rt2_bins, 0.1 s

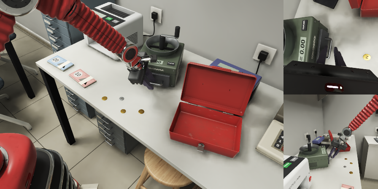R 431 -570 798, 30 -41 -86, -85 30 -43, 28. Camera -362 -480 1479, 73 -4 -68, -6 -100 0

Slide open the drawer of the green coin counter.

0 128 128 128 128 128 128 199
